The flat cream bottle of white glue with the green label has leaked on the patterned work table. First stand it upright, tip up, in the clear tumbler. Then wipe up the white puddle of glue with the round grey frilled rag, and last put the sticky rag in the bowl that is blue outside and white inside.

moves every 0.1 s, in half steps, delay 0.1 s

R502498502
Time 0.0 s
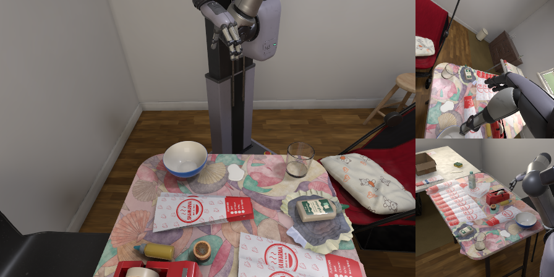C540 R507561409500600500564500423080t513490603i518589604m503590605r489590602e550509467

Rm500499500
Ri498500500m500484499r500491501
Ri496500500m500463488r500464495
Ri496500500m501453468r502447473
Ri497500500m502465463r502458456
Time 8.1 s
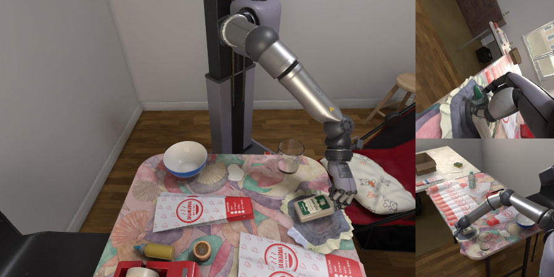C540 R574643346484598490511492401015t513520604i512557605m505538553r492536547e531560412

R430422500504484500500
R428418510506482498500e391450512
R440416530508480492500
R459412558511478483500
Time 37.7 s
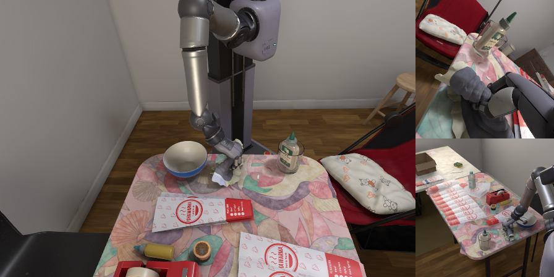C540 R511648390503600507588500452000t513526604i518540605m503538605r489538602e489538424

R507384490e562418536
R490378495e557420545
R468384500e555434543
R438406506e540458530
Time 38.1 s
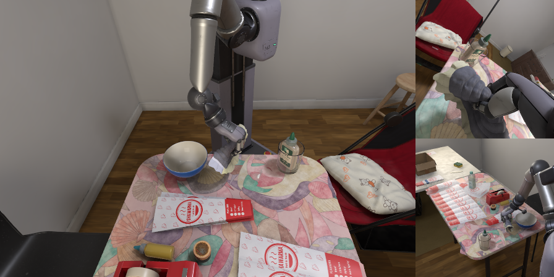C540 R511628388503600506588500452000t513526604i518540605m503538605r489538602e500524430

R414434509e525484511
R416460509e512500497
R432476508e502506492
R462486506e498504494
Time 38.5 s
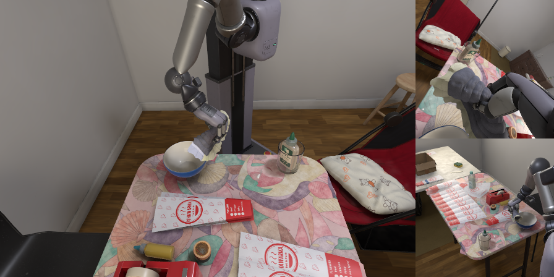C540 R497616389503600507588500452000t513526604i518540605m503538605r489538602e505518434

Re498502498
hold
hold
hold
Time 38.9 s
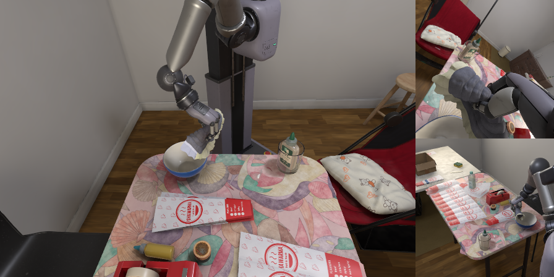C540 R494615389503600507588500452000t513526604i518540605m503538605r489538602e505519433

hold
hold
hold
hold
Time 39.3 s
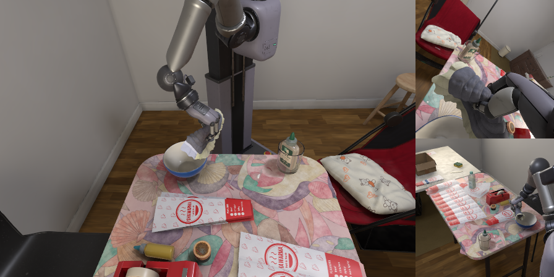C540 R494615389503600507588500452000t513526604i518540605m503538605r489538602e505519433

hold
hold
hold
R518508497500494500500
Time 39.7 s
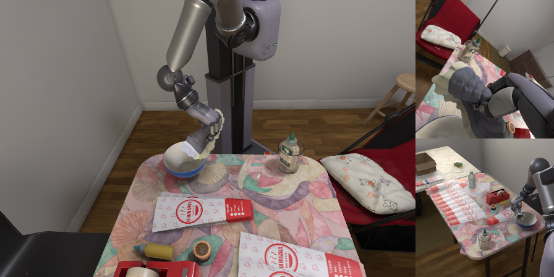C540 R494615389503600507588500452000t513526604i518540605m503538605r489538602e505519433

R540518492500488500500
R567532484500480500500
R589540479500474500500e524524473
R605548476498468500500e532532466
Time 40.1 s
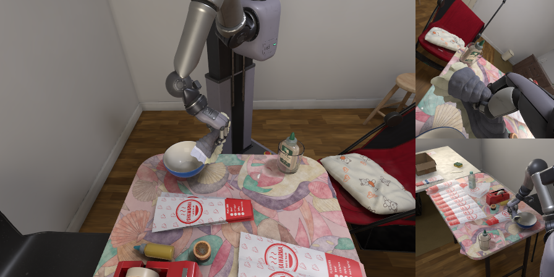C540 R502619387503600507592500460000t513526604i518540605m503538605r489538602e506520432

R613554475498466500500e536538462
R607562478500468500500e534546458
R595570482500474500500e527554456
R572582490500482500500e516562457
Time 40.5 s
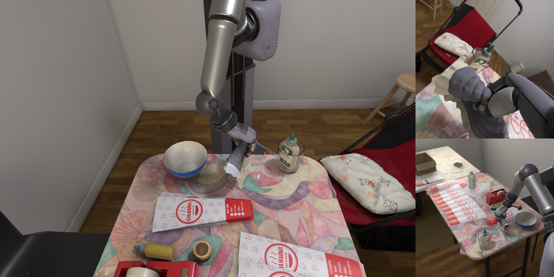C540 R521630383501600507598501479000t514526604i518540605m503538605r489538602e513527425

R548588495e506566460
R528582500e496562466
R516570503e492552474
R508554504e493544480
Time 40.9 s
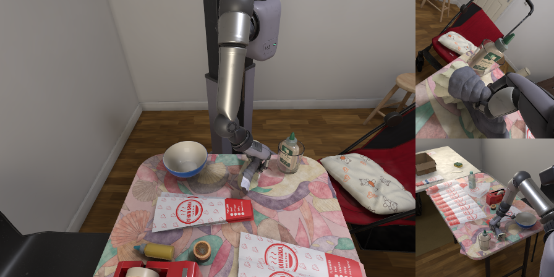C540 R530645382501600508599501485000t514526604i518540605m503538605r489538602e515538418

R502540502
R494526496
R489514491
R501506484
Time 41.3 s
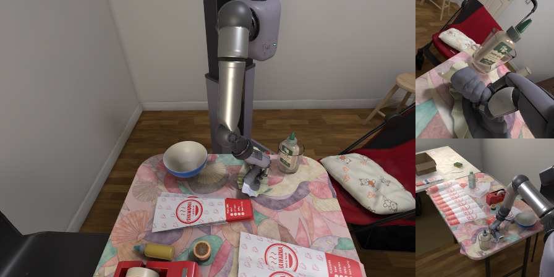C540 R530652381501600507599500485000t514527604i518540605m503538605r489538602e514545415

R517502483
R528502496500498500500
R529502516
R516502533
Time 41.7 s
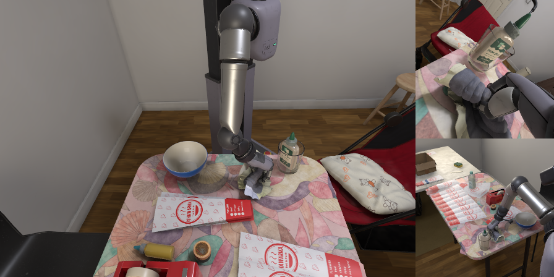C540 R532653379501600507599500485000t514526604i518540605m503538605r489538602e515546414

R498502540
R478502533e484490505
R463502518e484500501
R462502496e490510497
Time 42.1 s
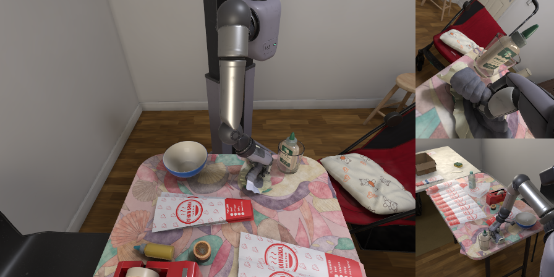C540 R532653385501600507599500486000t514527604i518540605m503538605r489538602e513544415

R471502478
R490500471
R508496471
R517474489
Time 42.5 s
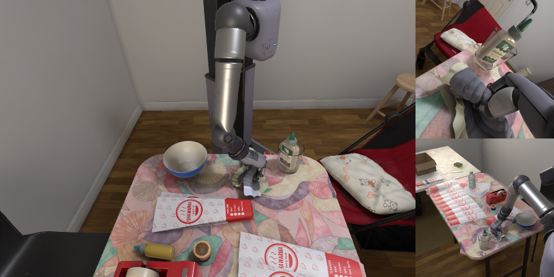C540 R527653381501600507599500486000t514527604i518540605m503538605r489538602e512545415

R518446505
R513414513e516430531
R507396512e520422539
R498384508e519420547
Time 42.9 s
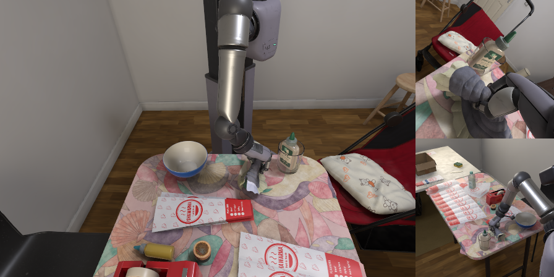C540 R530642381501600507599500486000t514527604i518540605m503538605r489538602e514539417

R484380507500500500500e513424551
R453396511e495438546
R419418517e476458535
R397446520e461476522
